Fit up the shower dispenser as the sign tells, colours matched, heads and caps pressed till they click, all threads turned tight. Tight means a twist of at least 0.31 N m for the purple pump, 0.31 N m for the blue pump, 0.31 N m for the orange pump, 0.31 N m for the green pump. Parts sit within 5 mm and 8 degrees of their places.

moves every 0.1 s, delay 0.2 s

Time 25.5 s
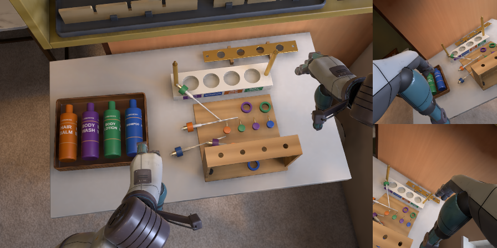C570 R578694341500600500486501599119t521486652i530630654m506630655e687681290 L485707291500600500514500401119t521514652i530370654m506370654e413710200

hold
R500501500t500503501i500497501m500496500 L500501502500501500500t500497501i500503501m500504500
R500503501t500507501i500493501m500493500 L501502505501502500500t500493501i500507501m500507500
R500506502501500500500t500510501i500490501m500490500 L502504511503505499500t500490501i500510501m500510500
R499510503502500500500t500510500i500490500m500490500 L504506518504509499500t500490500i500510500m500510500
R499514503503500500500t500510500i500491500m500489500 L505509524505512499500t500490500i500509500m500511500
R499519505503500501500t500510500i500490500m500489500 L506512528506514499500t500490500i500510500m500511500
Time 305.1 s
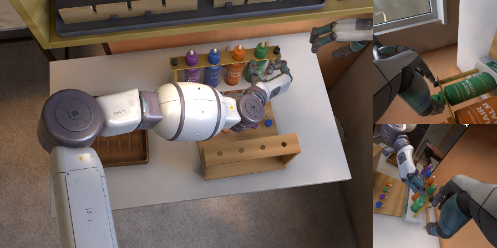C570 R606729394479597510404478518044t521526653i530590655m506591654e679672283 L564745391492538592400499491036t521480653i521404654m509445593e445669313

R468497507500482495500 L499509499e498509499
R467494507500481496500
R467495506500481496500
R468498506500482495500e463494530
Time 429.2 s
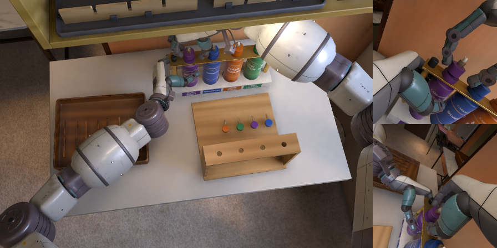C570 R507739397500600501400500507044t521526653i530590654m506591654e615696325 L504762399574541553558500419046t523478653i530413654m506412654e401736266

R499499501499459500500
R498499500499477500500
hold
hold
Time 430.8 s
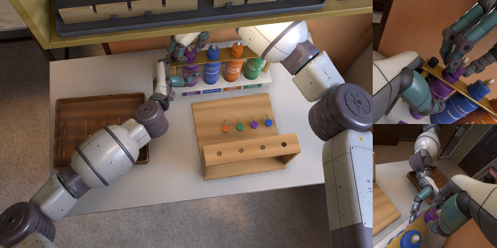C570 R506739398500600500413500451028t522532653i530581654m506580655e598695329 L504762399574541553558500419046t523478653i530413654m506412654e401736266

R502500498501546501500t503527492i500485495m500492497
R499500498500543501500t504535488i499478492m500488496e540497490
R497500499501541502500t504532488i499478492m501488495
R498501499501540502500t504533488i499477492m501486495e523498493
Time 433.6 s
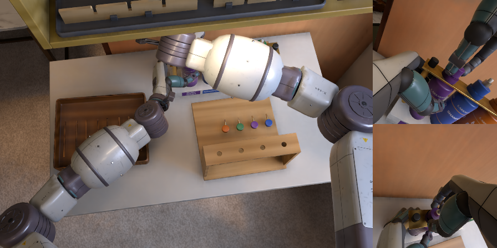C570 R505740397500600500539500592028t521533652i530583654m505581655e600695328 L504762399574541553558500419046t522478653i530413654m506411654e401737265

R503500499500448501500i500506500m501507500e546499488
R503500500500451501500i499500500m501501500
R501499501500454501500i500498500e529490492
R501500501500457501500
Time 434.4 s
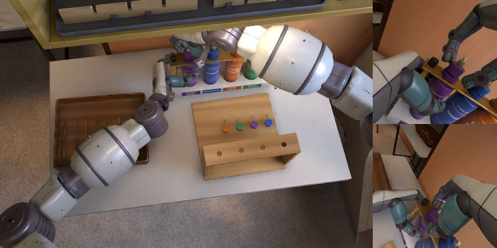C570 R505739397501600501424500565045t521525653i530591655m506591654e624692323 L504762399574541553558500419046t523478653i530412654m506411654e401737266

R501501501499461500500e479506506
R500501501499459500500
R501500502499457500500
R500500501499454500500
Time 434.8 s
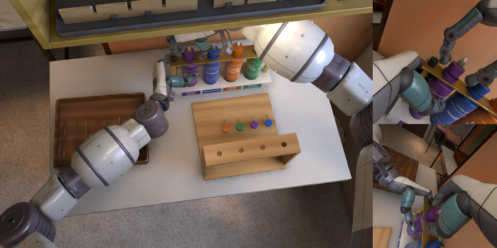C570 R506739397501600501401500517045t521525653i530590655m506591654e619694324 L504762399574541553558500419046t523478653i530412654m506411654e401737266

R500500502499452500500
R499499501499464500500
R499500500499483499500
hold
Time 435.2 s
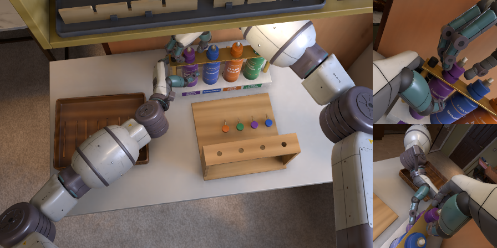C570 R506739398498600500413499451045t521525653i530590655m506591654e597694329 L504762399574541553558500419046t523478653i530412654m506411654e401737266

hold
Lt502461488m500511497
R499500500t500503500i500497500m500498500
R498500501t500505500i500495500m500496500
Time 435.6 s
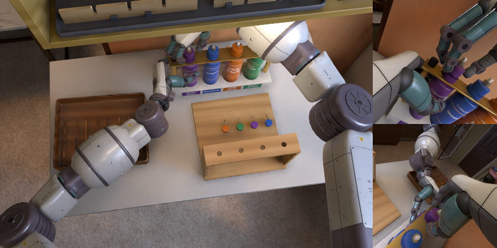C570 R507739398499600500414500449045t521525653i530590655m506591654e595694329 L504762399574541553558500419046t523478653i530412654m506411654e401737266

Ri500495500m500496500
Rt500504500i500495500m500496500
Rt500504500i500495500m500496500
Rt500504500i500495500m500496500
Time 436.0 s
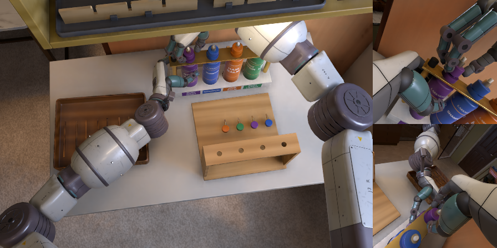C570 R506739398500600500414500449035t521530653i530585655m506587654e594694329 L504762399574541553558500419046t523477653i530412655m506411654e401737266

Rt500504500i500495500m500496500
Rt500501500i499500500m500496500
R500500500500507500500t500499500m500496501
R500501500500526500500t500503499i500496499m499500500
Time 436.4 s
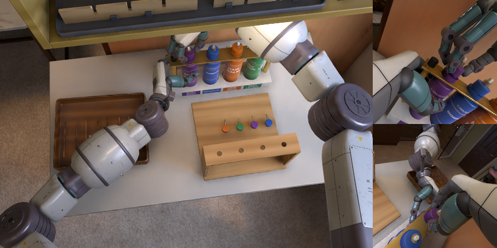C570 R506739398500600500414500449028t521533653i530581655m506582654e594694329 L504762399574541553558500419046t523477653i530412655m506411654e401737266

R501501499500542500500t502518495i500486496m500496498
R502501498501547501500t503531490i500479493m500492496e556506488
R501500499501545501500t505537486i499475491m501489495
R499500499501543501500t505535487
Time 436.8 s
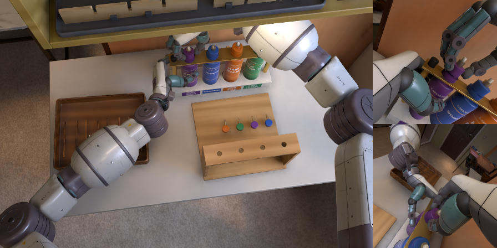C570 R506740398501600500401501485025t521535653i530580654m506581654e605696327 L504762399574541553558500418046t523477653i530412655m506411655e401736266

R497500499501541501500m501489496
R498500499501539501500e520499493
R499500499501539501500
R499500499501539501500
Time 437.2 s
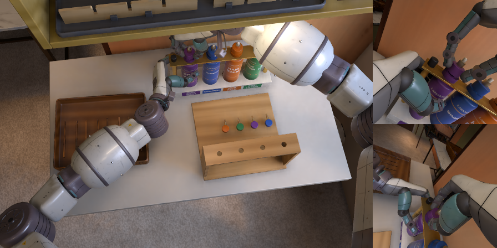C570 R506740397501600500409501542023t520536653i530579654m506581654e620695324 L504762399574541553558500418046t522477653i530412655m506410655e401736266

R498500499501540501500
R498500500501543501500
R498500500501546500500e481499507
R497500500501549500500
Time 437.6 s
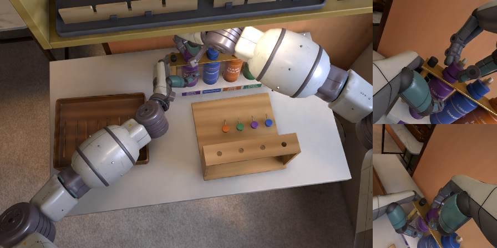C570 R505740397500600499451501587023t520536652i530579654m506581654e622695323 L504762399574541553558500418046t522477653i530412655m506410655e401736266

R497500501501551499500e459499512
R497500501500553499500
R498500501500547499500e452500510
R499500500501529499500
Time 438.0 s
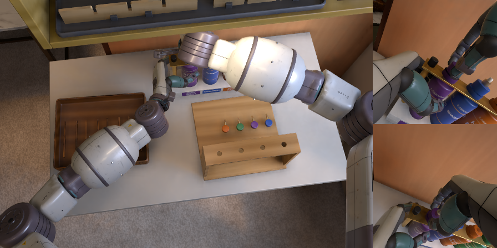C570 R505740398499600499519501598023t520536653i530579654m506581654e607696327 L504762399574541553558500419046t521477653i530412655m506410655e401737266

R500500499501511498500
hold
hold
R499499500t505531489i499478492
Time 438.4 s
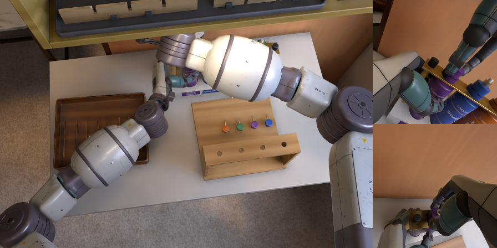C570 R505740398500600500543500590023t520536653i530579654m506581654e600696328 L504762399574541553558500419046t521477653i530412655m506410655e401737266

Rt502514496i500490497m500495498
Rt499500500i500501500m500500501
Rt500499500m500501500
hold
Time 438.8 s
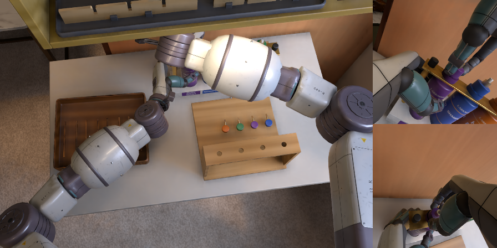C570 R504740398500600500543500590024t521536653i530580655m506581654e599696329 L504762399574541553558500419046t521477653i530412655m506410655e401737266

R500499499500497500500t500500499i499500500m500501500
R500499499500480500500t500499500i500501500m500502500
R501500499499461500500t500494500i500505500m500506500e540497493
R503500499499450500500t500491500i500509499m500510499
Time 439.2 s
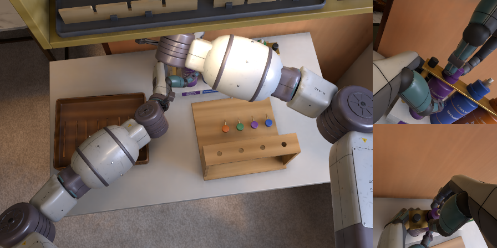C570 R504740398501600500534499594029t520534652i530583655m506584654e602695328 L504762399574541553558500419046t522477653i530412655m506410655e401737266

R504499500500448501500t501493500m500507500e546497488
R502500500500450501500i500504500m500502501e539497489
R502499500500452502500m500499501e531491492
R501501500499456502500i500499500
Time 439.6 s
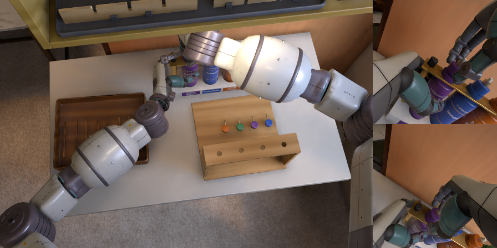C570 R505740397502600500474500597045t521526653i530591654m506592654e615694325 L504762399574541553558500419046t522477653i530412655m506410655e401737266

R502498502499459502500t500500501 Lt504463489i499524493m500513496
R501500501499460501500
R502500502500461501500
R501500501500461501500
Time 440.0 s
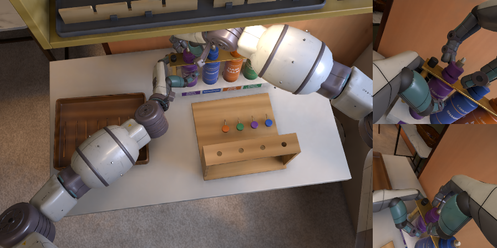C570 R505740397501600500419501559045t521525653i530591654m506591655e623693323 L504762399574541553558500419046t522477653i530412655m506410655e401737266

R501500501499461501500e478506506
R500500501499459500500
R501500502499457500500
R500501502499453499500
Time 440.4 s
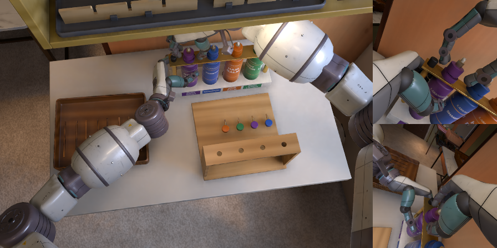C570 R506739398500600501400500508045t521525654i530590654m506591655e616695325 L504762399574541553558500419046t522477653i529412655m505410654e401737266

R500500502499452499500
R498499501499466500500
hold
hold
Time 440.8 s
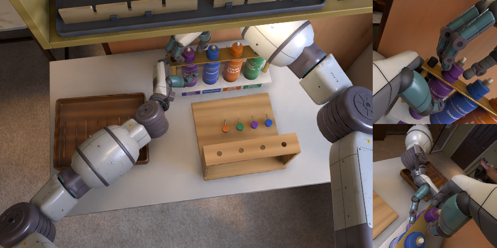C570 R506740398499600501411500454045t521525654i530590654m506591655e600695328 L504762399574541553558500419046t522477653i529412655m505410654e401737266

R502500500500500499500
R501500500
hold
hold
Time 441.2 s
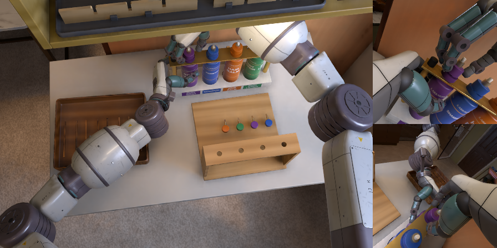C570 R506739398499600500414499448045t521525654i530590654m506591655e594694329 L504762399574541553558500419046t523477653i529412655m505411654e401737266

Rt500502500m500498500
Rt500506500i500496501m500494500
R501500501
Rt500506500i500495500m500494500
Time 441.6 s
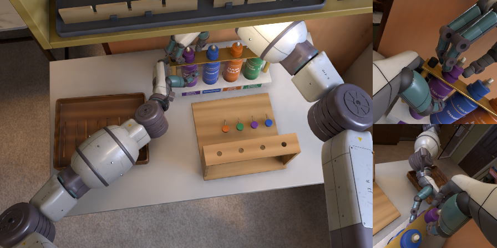C570 R506739398500600500414500449043t521526654i530590654m506590655e594694329 L504762399574541553558500419046t523477653i529412655m505411654e401737266

Rt500505500i500494500m500494500
Rt500505500i500493500m500494500
Rt500505500i500494500m500499500
Rt500505499i500496499m500497499
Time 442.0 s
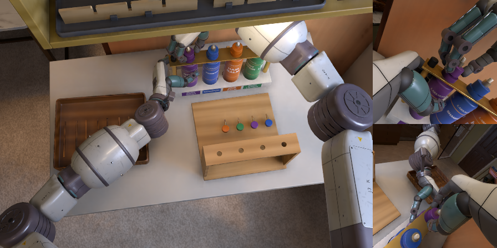C570 R506739398500600500414500449028t521534654i530583655m506582655e594694329 L504762399574541553558500419046t523477653i529412655m505411654e401737266

Rt502519494i499488496m500493497
R500501500t503527491i499483494m501490496
Lt502462489
Rt502526491i500482494m501489496
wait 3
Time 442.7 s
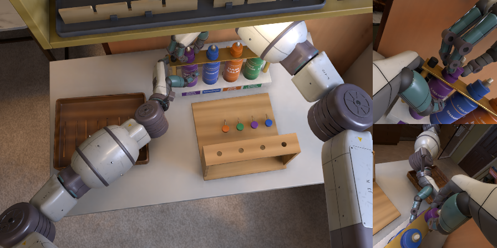C570 R506740398500600500414500449023t522537653i531580655m506581655e594694329 L504762399574541553558500419046t523477653i529412655m505411654e401737266

hold
R500500500500502500500
R500500500500518499500
R500500499500536499500
R501500498500546501500t503527491e556509488
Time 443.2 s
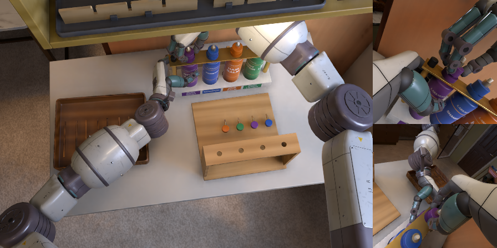C570 R506740398501600500410501456023t521537653i531580654m506581655e597695329 L504762399574541553558500419046t523477653i529412655m505411654e401737266

R501500498501546502500t503530489i498480493m501488495
R500500499501544502500t504534487i498477492m501486495
R498501499501542501500t505536486
R498501499500541501500e522503492
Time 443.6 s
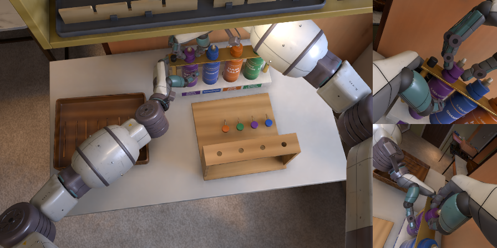C570 R506740398501600500401501517023t521537653i530580654m506581654e617697324 L505762399574541553558500418046t522477653i529412655m505410654e401736266

R498502499501538501500e511518493
R499504499501531501500e503524494
R500506500501524501500
R500507501500520500500
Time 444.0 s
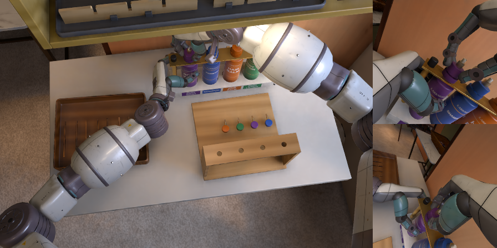C570 R506740397500600500422500563023t521537653i530580654m506581655e622701322 L504762399574541553558500418046t522477653i529412655m505410654e401737266

R499509501500520500500
R499509501500521499500
R500508501500518499500
R501508501500511499500
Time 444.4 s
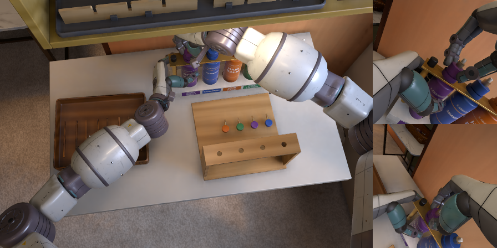C570 R505740397499600500440499580023t519537653i530579654m506581655e622703321 L504762399574541553558500418046t521477653i529411655m505410654e401736266

Rt510536486m500484494
hold
hold
R500508502499506500500
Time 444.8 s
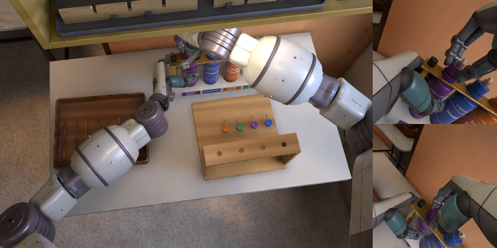C570 R505740397500600501450499587022t517537653i531578654m505581655e620703322 L504762399575541553558500418046t521477653i529412655m505410654e401736266

R500508502499512500500
R500508501499515500500t512536486
R500508501500515499500e493501502
R501508501500516499500e491500503
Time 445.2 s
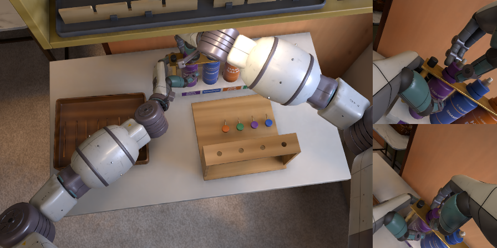C570 R505740397499600500459499591022t517537653i531578654m504581655e619704322 L504762399575541553557500418046t521477653i529411655m505410654e401736266

R501508501500515499500e491501502
R501508502499510500500
R501508502499505500500t515537486m502484494
hold
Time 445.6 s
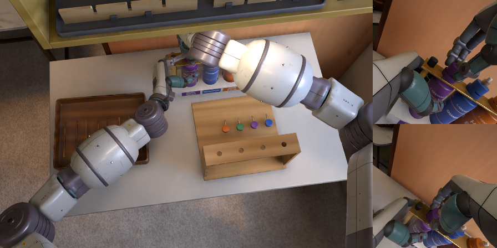C570 R505740397499600501477499597022t515537652i531578654m505581655e616704323 L504762399575541552557500418046t520477653i529411655m505410655e401736266

hold
hold
R501508501500506499500t517537485
R500508501500510499500
R500508501499513500500
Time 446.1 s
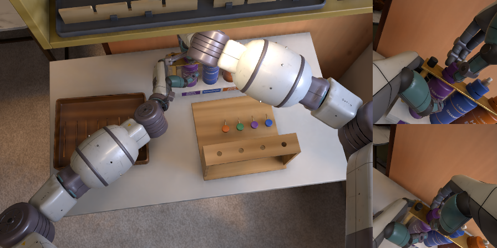C570 R505740397499600500478499598022t516537653i531578654m506581655e615704323 L504762399575541552557500418046t520477653i529411655m505410655e401736266

R500508501499513500500t518538485
hold
Rt521538485
Lt506463490i500525493
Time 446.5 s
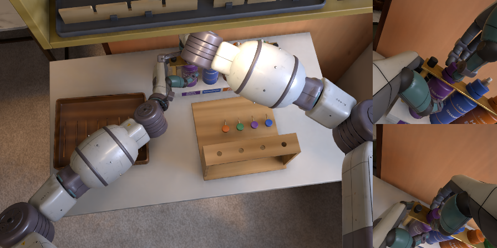C570 R504741397499600500492499600022t514537652i531577654m506582655e612704324 L504762399575541552557500418046t520476652i529411655m505409655e401736266

hold
Rt523538485
R501505501t513520495i499490497m500491497 Lt503481496i499513497m500508498
R503502500t499500500i500499500m500499500 Lt499500500i499500500m500501500
R503500500t500499500i500501500m500501500 Lt500501500m500499500
Li500499500
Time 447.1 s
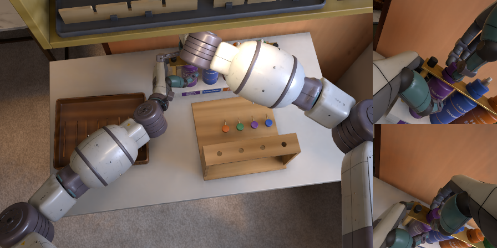C570 R505740397500600500492499600023t514536652i531577654m506582655e612704324 L505762398575541551556500417046t520477652i530411655m506409655e400736266

R501501500t502500500i500501500 Lt500498500i500498500m500498500
Ri500501500m500500499 Lt500499500
R500497500t502495500i499505500m500504500 L497501499t500502500i500495500m500495500
R500490500t505491500i499510500m500508500 L492501495t501504500i500492499m500493499
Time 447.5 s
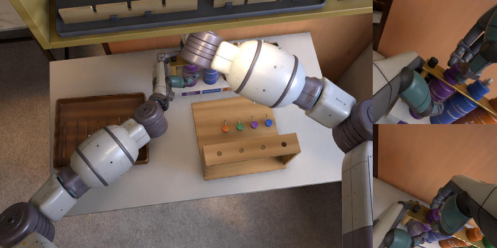C570 R505740397500600500494500600027t513534652i531579654m506584655e612704324 L504762399575541553558500418052t520481653i530409655m506407655e401736266

R500481499t506491501i498513500m500510500e501488503 L486500490t501507500i500490499m500491499
R501474497500497500500t505495500i499507500m500505499 L482500486t501505500m500495499
R503473495500492500500t503499500i500502500m500499499 L480500485t501502500i500497500m500498500e483494483
R506478494500486500500i500499500m500497500 L479501484t501499500e482493483
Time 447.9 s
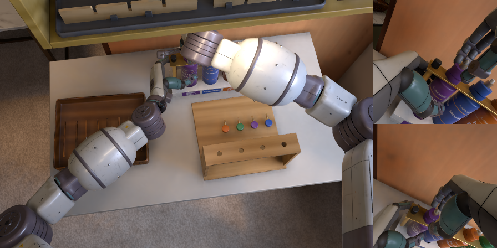C570 R506735397500600500494500600046t519526653i530591654m506593655e613700325 L500762396574541553558500419066t521486653i530400654m506399654e397736261

R509486492500482500500 L476498483500501501500e478487482
R509493491500480500500 L470495480499501504500
R509493491500480501500 L464484481498503509500
R508495490500480501500 L463476481496504514500
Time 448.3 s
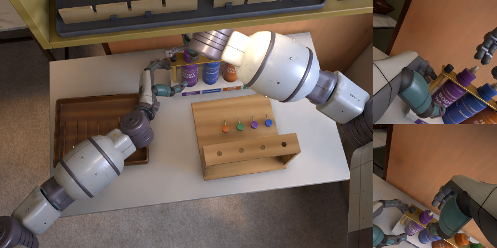C570 R507728395500600501477499597045t521525653i530591654m506591654e618698324 L493762390574541553558500418067t521486653i530398655m506398654e391733256

R509496491500480501500 L464471483495506518500e468439493
R509497491499480501500 L466470484495506519500e471438492
R509498491499480501500 L466470485495506519500e476442491
R510500490499481501500 L467471484495506519500e479448488
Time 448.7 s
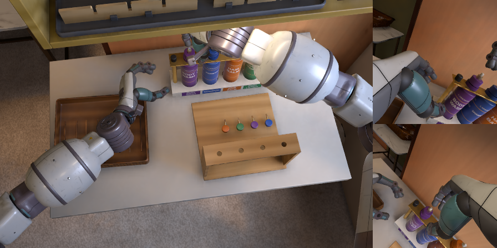C570 R511725391499600501451499587045t521525653i530591654m506591655e627698321 L478754382568555548554507416067t521486653i530398655m506398654e378716250

R509502489500481501500 L468471485495508519500
R510503488500480500500 L471472487496509518500
R510506487500480500500e514502492 L475473489497511517500
R512510487499480500500e514503491 L478476491498513516500
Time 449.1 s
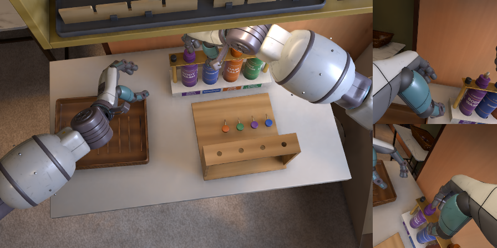C570 R515725386498600501427498568045t521525653i530591654m506591655e635699317 L462742375553576537542515410067t521486653i530398655m506398654e368691244

R513514487499480501500e513506491 L481479493499514515500
R513518485499480501500 L485482495500515514500
R513521485500481500500 L489486496501515513500
R513522484500481500500 L491488497502515512500
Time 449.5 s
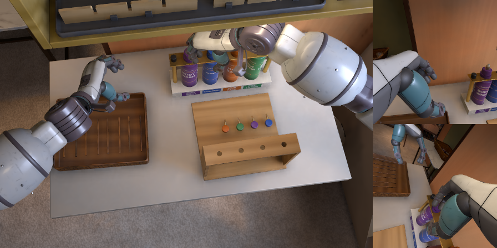C570 R519729380497600500411497545045t521525653i530591654m506591655e640701313 L453733371541587528522520405067t522486653i530398655m506398654e365681239

R513523484499480500500 L494492498503516511500
R513524484499480500500 L495494499503516511500
R511524485499480500500 L497496501504517510500
R510525485500480500500 L499499501505517510500
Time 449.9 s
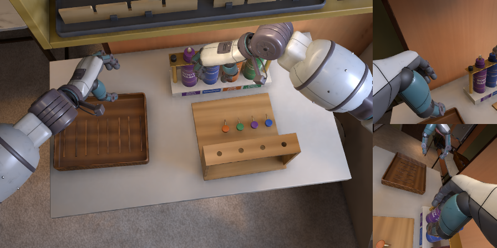C570 R524736375497600500403497522045t521525653i530591654m506591655e643705310 L450729369532592523500524403067t522486653i530398655m506398654e365677238

R509524486500480500500 L500499502506517509500
R508524486500480499500 L500500501506516509500e501493503
R508523487499481499500e496506500 L500500501505516508500
R507524487499480499500 L501500501505516508500
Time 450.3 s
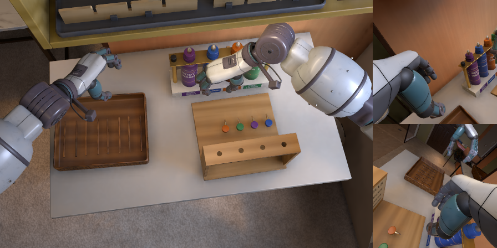C570 R529747368496600500401496491045t521525653i530591654m506591655e644712307 L449728370524594523471530409067t522486653i530398655m506398654e365674239

R507523488499480500500 L501500501505514507500
R507525487500480500500 L500501501503510505500
R508523488500481499500 L500500501502506503500
R508523488500481499500
